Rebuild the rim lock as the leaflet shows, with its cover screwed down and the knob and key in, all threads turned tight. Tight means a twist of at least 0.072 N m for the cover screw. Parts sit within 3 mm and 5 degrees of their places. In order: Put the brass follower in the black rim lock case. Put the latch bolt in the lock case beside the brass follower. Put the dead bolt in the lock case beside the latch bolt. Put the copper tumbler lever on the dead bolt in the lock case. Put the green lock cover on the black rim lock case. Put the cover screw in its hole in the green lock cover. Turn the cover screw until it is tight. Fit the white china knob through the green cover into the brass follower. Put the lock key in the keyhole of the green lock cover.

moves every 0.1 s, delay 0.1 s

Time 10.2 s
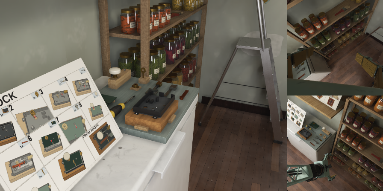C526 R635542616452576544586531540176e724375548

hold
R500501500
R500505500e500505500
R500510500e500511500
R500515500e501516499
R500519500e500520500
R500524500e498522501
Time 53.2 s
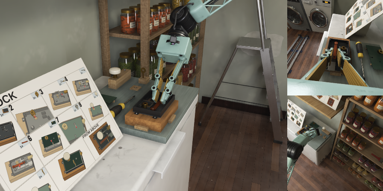C526 R518615487471570435409500541019e642493531

R493488506500509501503
R486491505500514502500
R479493505500518504506
R476495505500519504500
R474497506501520504503
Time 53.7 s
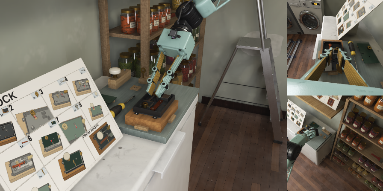C526 R513609490456568441418498558025e647486529

R471499506502520504500
R470498505502520504503
R468499506503520504500
R467499506503521504503
R466499505503521504500
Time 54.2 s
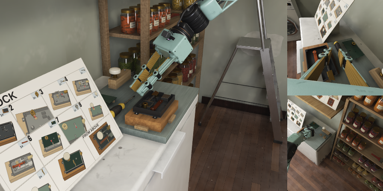C526 R497608493436566461443493582031e648484521

R465500505503521504504
R464501504502521504500
R464501504502521504503
R463500504501521504500
R461498503501521504503
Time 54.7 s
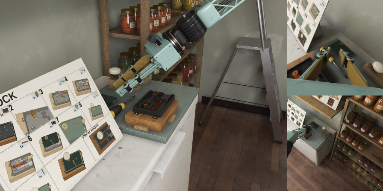C526 R480609496423563488475489596040e643490510

R459499503500521503500
R461500502499521503500
R463501502499520503500
R465502501498520504500
R468504501497520504500
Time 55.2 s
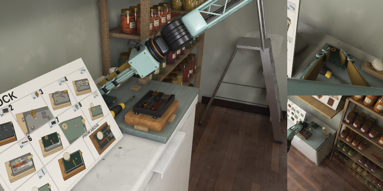C526 R462611497422561514511491599043e634507498

R472505500496519505500
R478506499497515505500
R485505499498511504500
R492503499499506503500
hold
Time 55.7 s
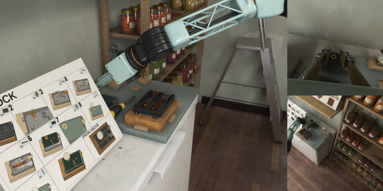C526 R450613497427561531539499592043e625531490

hold
hold
R498505501
R497510501500500501495
R496518502500501501500
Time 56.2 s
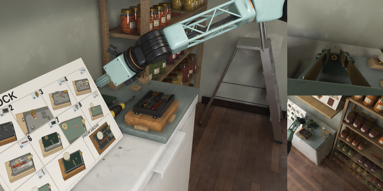C526 R450614497426559533541500591043e624533489

R496521502501501501494
R495520502501500501500
R496513501
R499505501
hold
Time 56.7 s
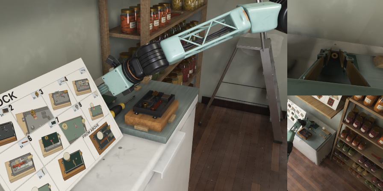C526 R447623498426558534541500591037e622541489

hold
R500503500500500499490
R500503500500500499490
R500503500500500500490
R500503500500500500467
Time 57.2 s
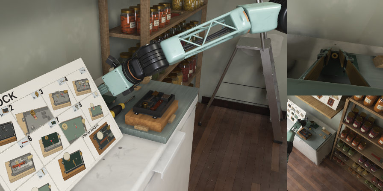C526 R447623498426558534541500591033e622541489

hold
hold
hold
hold
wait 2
R501497500
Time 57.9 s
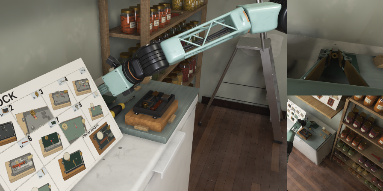C526 R447623498426558534541500591026e622541489

R504492499
R513483496
R525477492
R539474489
R547476487500501497500
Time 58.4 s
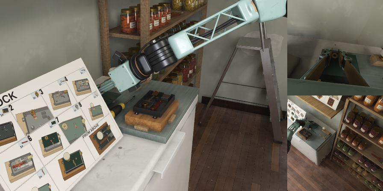C526 R454616495424556533540501592026e625529488

R551478487
R552480487501502496500
R553483486501502496500
R553485486
R553490486
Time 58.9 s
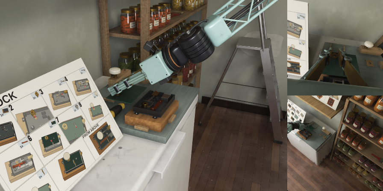C526 R481606487424557533540500592026e641499483

R552494486501502496500
R544502488
R533509491
R518513496
R507512499
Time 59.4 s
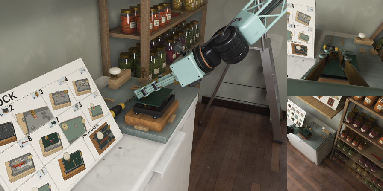C526 R504607480426558534541499591026e653483478

R501508500
R500502500500500499500
hold
hold
R500502502500500499500
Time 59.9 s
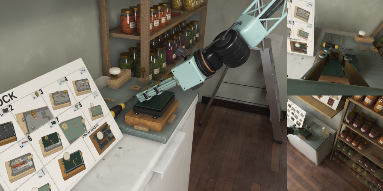C526 R505610480427559534541498591026e653484478

R500503503500500498500
R499503502
R500502501
R500501500
R499500500
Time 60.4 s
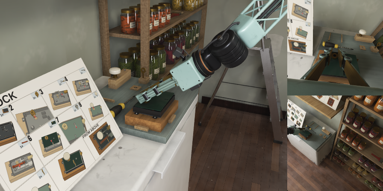C526 R504611481428561534541498591026e652485478

R498500499
hold
hold
R500499500500500501500
R501500500499500502500
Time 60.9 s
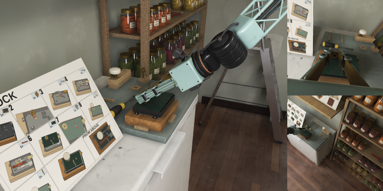C526 R504612481428560534541498591026e652485478

R501500500499500502500
R501500500500500501500
R501501500
hold
R501500500
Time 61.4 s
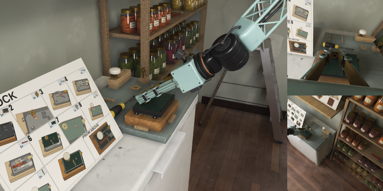C526 R504612481426558534541500591026e652485478

hold
hold
R500500501500500500511
hold
hold
hold
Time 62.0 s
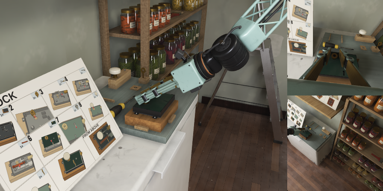C526 R504612481426558534541500591037e652485478

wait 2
R503496499
R504491498
R505487501
R503487507500502499500
R500488519500504499500
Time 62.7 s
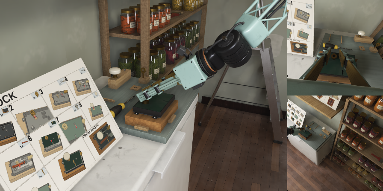C526 R506608481426558534541500591037e654483478

R496490530500505499497
R493492542499505499500
R491492549499505500500
R490494551499506500500
R489496551500506499500
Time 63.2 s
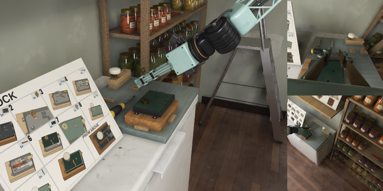C526 R503603501430560540549500587034e653481486

R489496551500506499500
R489496551500505500497
R488497551500505500500
R488498552500506500496
R487499551500506500500
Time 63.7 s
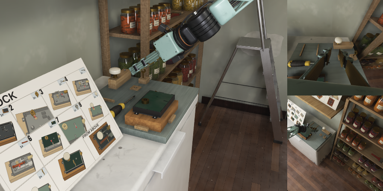C526 R497601528436562546558500582032e649483500

R487499550501505501500
R487501550501505501500
R487503549501506500500
R488504543500506500500
R490506535500505501500
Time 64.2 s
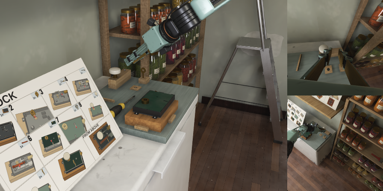C526 R490602555442563552566500575030e643490512

R493506523501503501500
R495505513501502501500
R498503505
R499501501
hold
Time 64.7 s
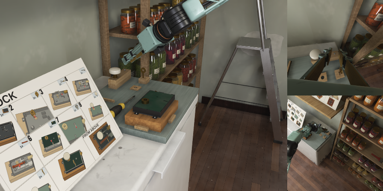C526 R487605564444562554569500572030e639496517

hold
R499502501500500500497
R497506503500500500493
R493513507500500499500
R491517509500500499496
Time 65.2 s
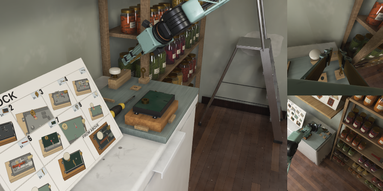C526 R486606565444562554570500572023e638497517

R491518509
R492514507
R494511506
R495508504
R498503502
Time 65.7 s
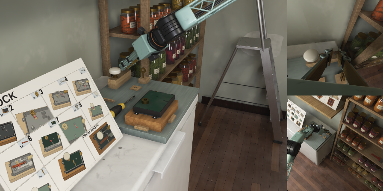C526 R482614569445563555570499572021e634506520

hold
hold
R500500500500500500479
hold
hold
hold
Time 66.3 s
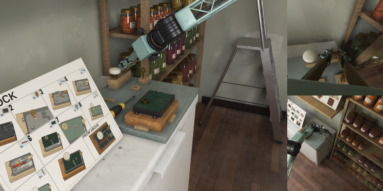C526 R482615569444563554570499572021e633506520

hold
hold
hold
hold
R500495500
R500490499
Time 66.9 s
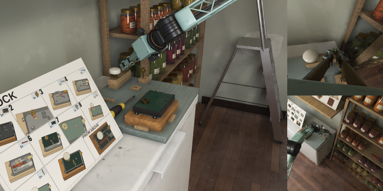C526 R482615569444563554570499572007e633506520

R503486495
R505486488
R511486477
R515489466
R519491457
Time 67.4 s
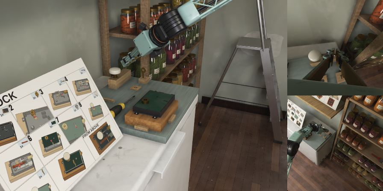C526 R484608564444563554569500572007e636501517

R521492454
R522494452
R522495451
R522497452
R522496452
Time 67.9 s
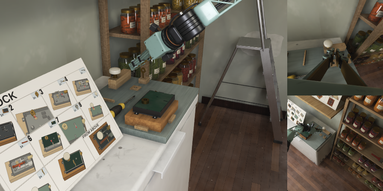C526 R495604540443562554569500572007e643490503

R522498451
R522499451
R522500451
R522502451
R521503452500501499500
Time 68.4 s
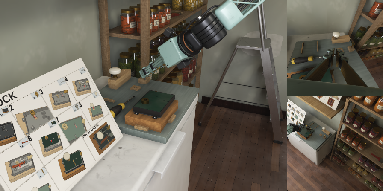C526 R507603514443562554569500572007e650484488

R520504455
R516507463
R512509472
R507511484
R503510494
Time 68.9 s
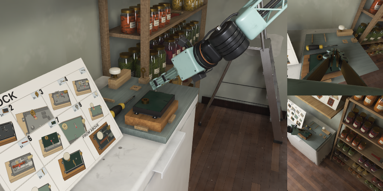C526 R516606493444562555570499572007e654484475

hold
hold
hold
hold
hold
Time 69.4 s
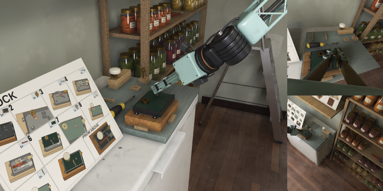C526 R517608491444563555570499572007e653485474

R500501501
R500501501499500500500
R501502501498500500500
R501501501498500500500
R500502501
R500504500
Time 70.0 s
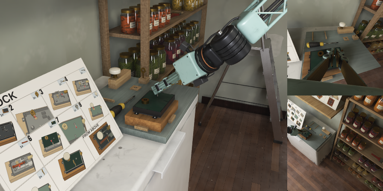C526 R517609491444564554570501572007e654484475

R500505500
R500500500
hold
hold
hold
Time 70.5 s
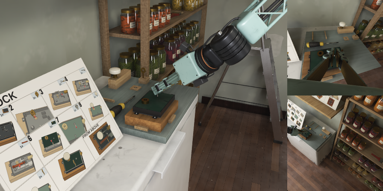C526 R517609492445564553570501571007e653484475

hold
hold
R500498499
R500497499
R500497500
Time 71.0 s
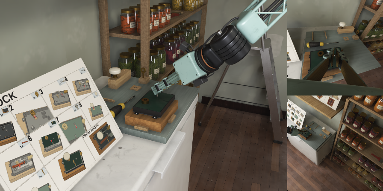C526 R517609491444564553570501572007e654484475

hold
hold
hold
R500500500499499500500
R500500500498497500500
R500500501497496500500
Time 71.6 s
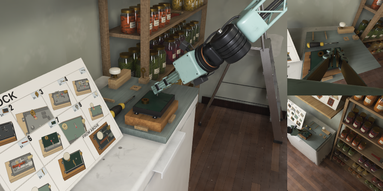C526 R517609491444564552569501572007e654484476

R500500501496496500500
R500501501497496500500
R500501500497496500500
hold
R501502500498499500500
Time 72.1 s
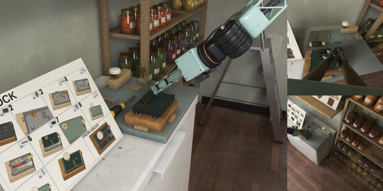C526 R517609492440566545564505577007e656480479

R500504500
R500505501
R500505500
R500505500
R499504500
